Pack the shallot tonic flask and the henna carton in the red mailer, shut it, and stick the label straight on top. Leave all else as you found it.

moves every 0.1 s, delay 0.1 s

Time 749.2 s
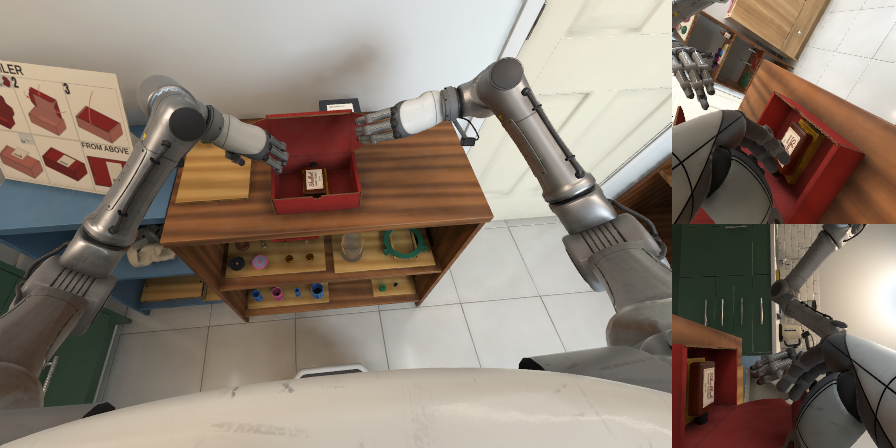C558 R517615383432557546431473432059t512513634i525588636m506588635r489589631e605607303 L451629372502591541401497511070t512492634i525407635m506406635r488406631e389616286

R502504504502498496500 L490492506510514491500
R502504505502498496500 L490492507511514491500
R503505505502498496500 L491492507511514491500
R503505505501498496500 L491492507510514491500e500499502
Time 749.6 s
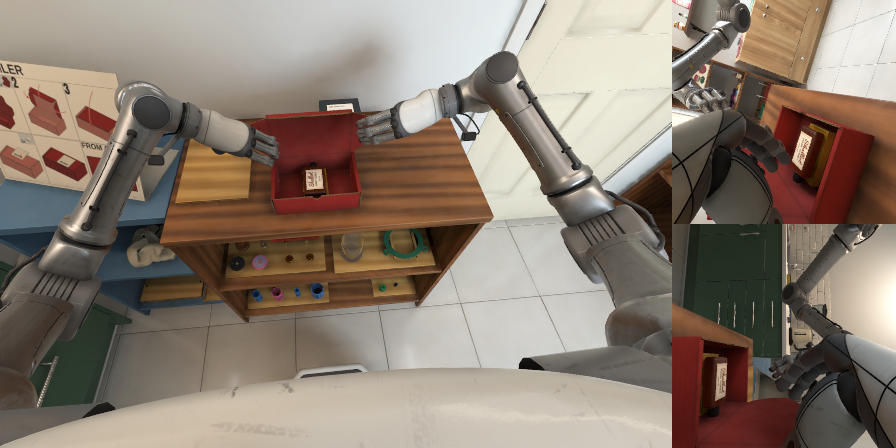C558 R518618386434559546432479429059t512513634i525588636m506588635r489589631e604606306 L448626376522583552405506532070t512492634i525407635m506406635r488406631e386614285

R503505505501498496500 L491492507510514491500
R503504504502498496500 L491492508511514491500
R502504504502498496500 L491493508511514492500
R502503503502498497500 L493494506508511493500
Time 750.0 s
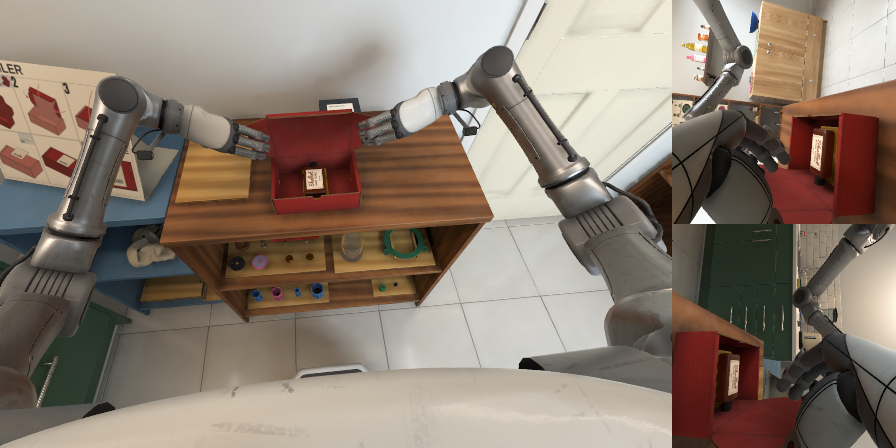C558 R520620388436562545433485427059t512513634i525588636m506588635r489589631e603604308 L445622380544570557415511551070t512492634i525407635m506406635r488406631e386613286

R501502502501499498500 L495495504506508495500
R501501501
R501500500500500499500 L500498500501502499500
hold
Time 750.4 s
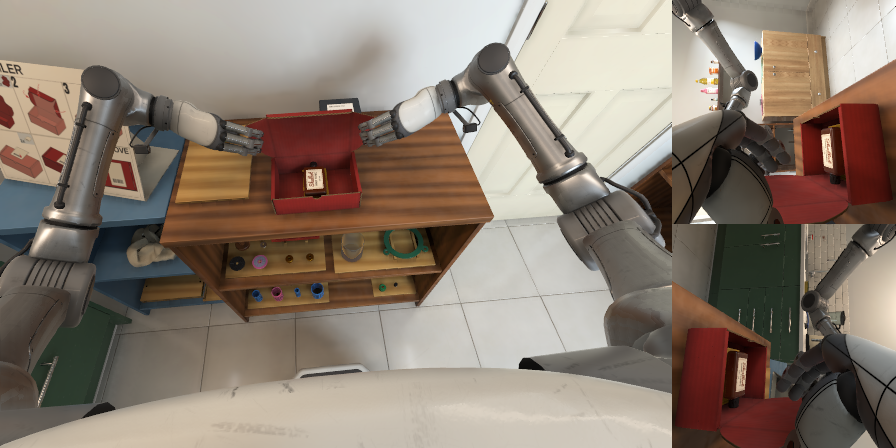C558 R520621389437563545434487426059t512513634i525588636m506588635r489589631e603603309 L444620381553563557421512560070t512492634i525407635m506406635r488406631e387612288

L500500499
R499499499 L500501499t500498500i500502500m500502500r500502500
R494502502 L504503502t501495500i500505500m500505500r500505500
R488506505 L509506506500499500500
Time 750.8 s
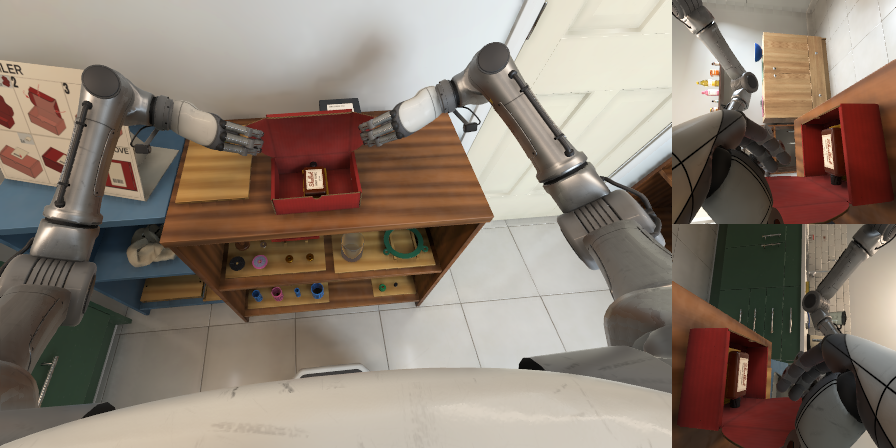C558 R520621389437563545434487426059t512513634i525588636m506588635r489589631e602603310 L444621381554563556422513561068t512491634i525408635m506407635r488407631e387612289

R481510509500499500500 L515511511t500494500i499503500m500501500
R476514512 L519514515t500499500m500501500
R475514512 L520514515500499501500
R478512509 L519512512500498501500t500501500
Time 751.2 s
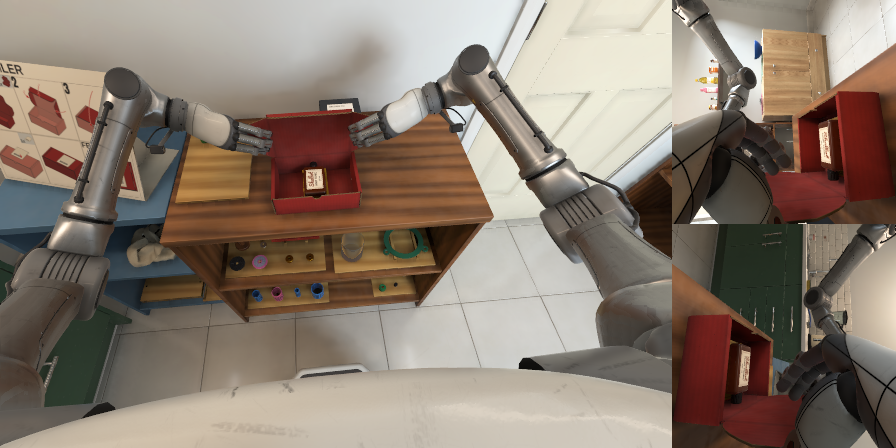C558 R512626394436563544435487425059t512513634i525588636m506588635r489589631e593604315 L450626387554563556421513560059t513486634i524412635m506410635r489411631e393613293

R482509504500502500500e486501507 L516509508500497500500i500499500
R486507501500506500500 L514506504500494500500
R491504497499511499500 L510503498499489500500
R494501492498516499500 L507501493498484500500
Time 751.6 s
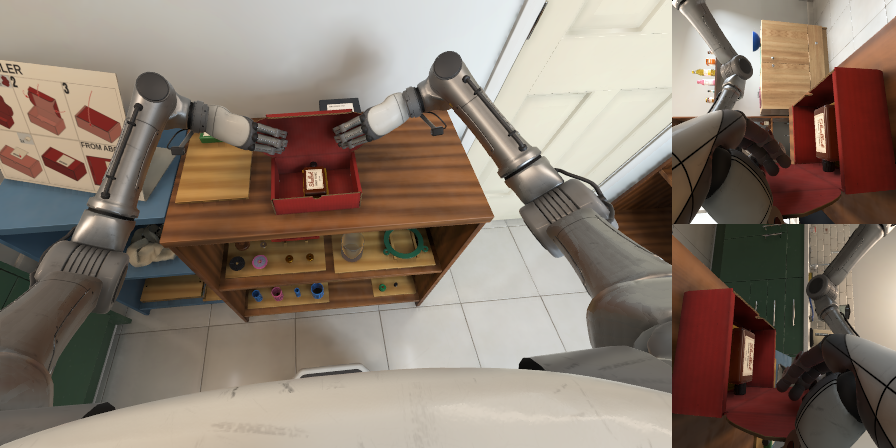C558 R505630396439564547431487429060t512512634i525588636m506588635r489590631e591606314 L457630390549564559418513555060t512487634i524411635m506411635r488411631e397615292

R495500490498519500500t500501500 L507500491498481500500
R493500489498520500500t500502500 L509500491498480500500
R492500489498520499500r499499500 L510500491498480500500t500497500
R492500490498520499500t501503500 L510500492498480500500
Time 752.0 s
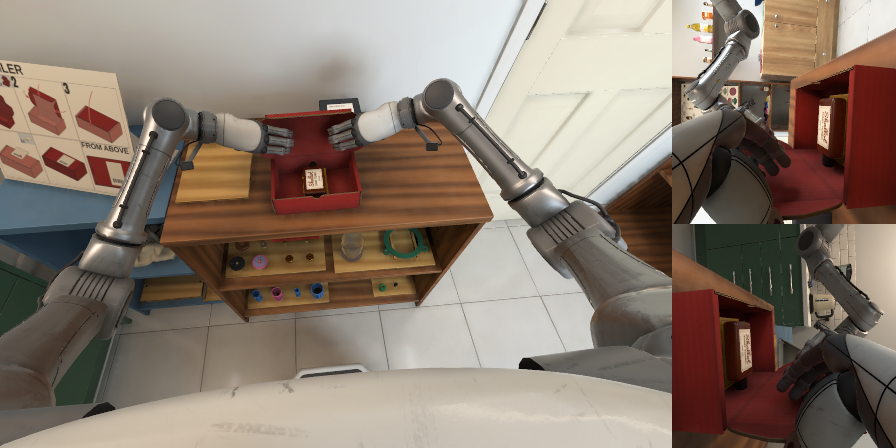C558 R504631393454567559415485449061t512511634i525588636m506588635r489590631e595612307 L459630388532566568406514531062t512489634i524411635m506411635r489411631e398624283

R492499490498520499500 L509499492497480500500e521520483
R493499490497519499500 L508499491496480500500t500497500
R494499491496519499500t500503500 L507499491496481500500
R495499491495518499500 L507499492496483500500
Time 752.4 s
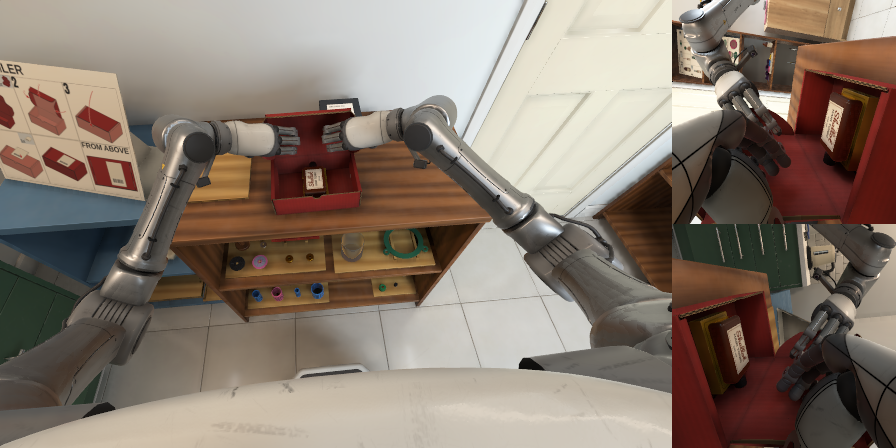C558 R501631390472570565404485474059t512513634i525588636m506588635r489589631e592620300 L461630385513570570401515504060t512487634i524411635m506411635r489411631e407631277

R494497491496511503500 L508497492496489496500
R493496491497503508500 L509496492498497492500
R492496491498497511500 L509496493500504489500
R492496492498494512500r499501501e503501497 L509496494501507488500t501494501
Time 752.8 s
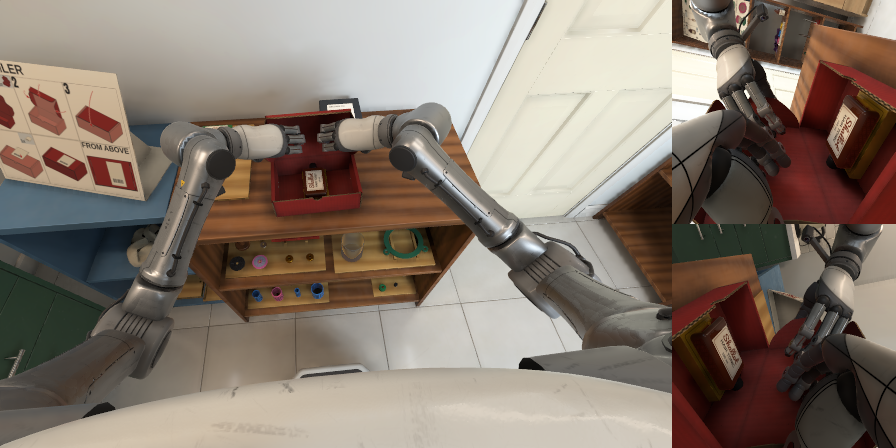C558 R499630387474572564403478486062t512510634i525588636m506588635r488589631e590624296 L464630383511572568403522492064t512491634i524411635m506411635r489411631e411634274

R494497495499494509500t501506500r500501500e502499499 L506497496501505491500t501492501
R498498498t501507500 L502498498500503495500
R506498501t501508500 L495499500t501491500
R513499504 L488499501t501491499
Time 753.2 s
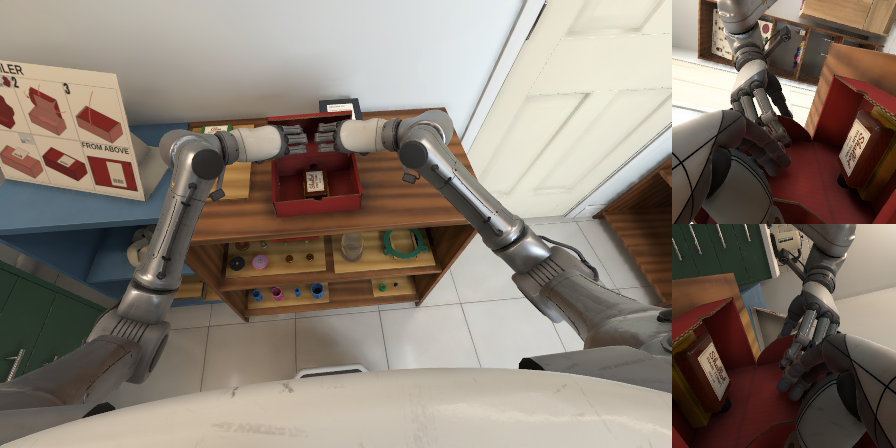C558 R497629385463570562407468481062t512510634i525588636m506588635r488590631e591623296 L466629382523570568405532498062t512489635i524411635m506411635r489411631e409634273

R519498505499500501500t501507500 L481498500500500499500
R522496502498501502500 L477496498499499498500e489498498
R524493493495502503500 L477493488496497496500e491501492
R524489484492504504500t500499500 L479489479493496494500t500501500
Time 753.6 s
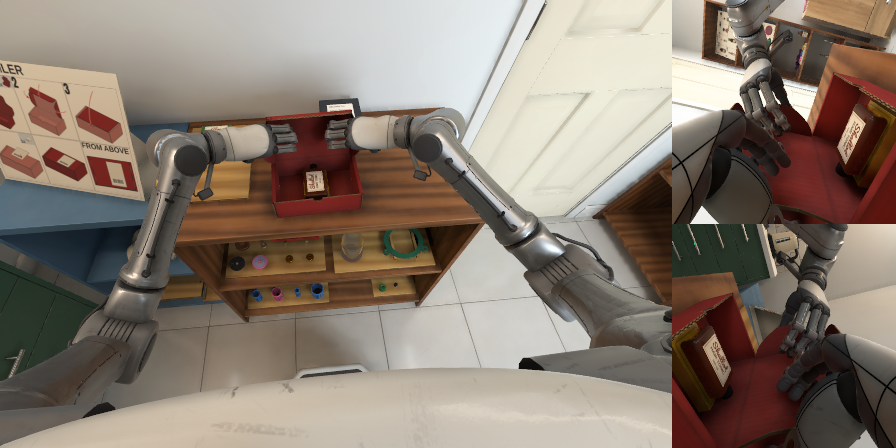C558 R505628387463570560408466483055t513517634i525588636m506588635r488590631e598621294 L458628381524570567406534497055t513482634i524411635m506411635r489411631e404633271

R524485483489505505500t499496500 L480485478491495492500t499504500
R523482488487506506500 L481481483489494492500t499505500
R519477502486507506500 L480477497487493492500
R516474513484507505500 L481474510485493492500
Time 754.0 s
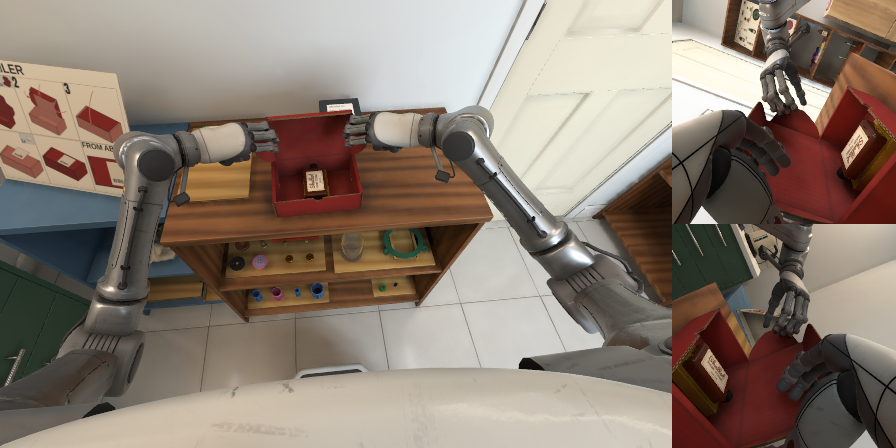C558 R515622382461576551410457496058t513514634i525588636m506588635r488590631e604619291 L450622374526576559411543485059t513486634i524411635m506411635r489411631e400633269

R512473521483507504500t500499500 L483474518484493492500
R508476524483507504500 L487477521484493492500e499481533
R502483527483508503500 L492483525484493493500e504481534
R497490528482508502500 L497490528484493494500e507481535
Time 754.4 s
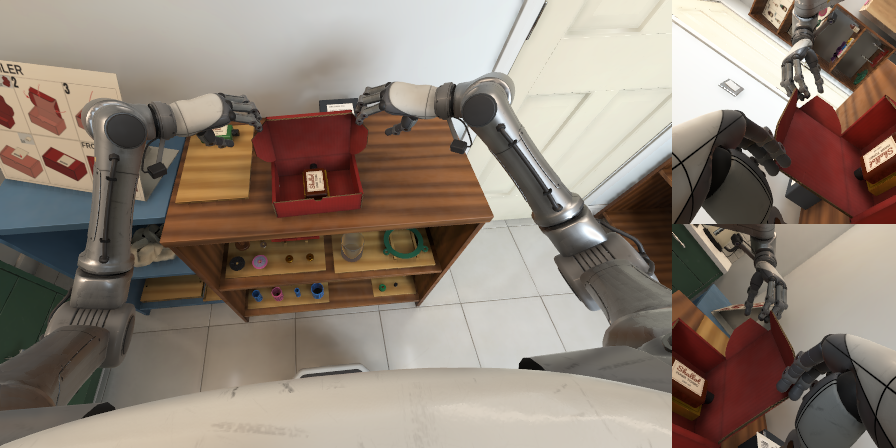C558 R519613390461585536413453516059t512513634i525588636m506588635r488590631e603612301 L444613381531585543419547466059t513487634i524411635m506411635r488411631e399625281

R492496525482507502500 L501495527483492494500
R488499519482507502500 L506499522483492495500
R484503508483506501500 L513503511483493495500
R481506498483506500500 L519506501484495495500
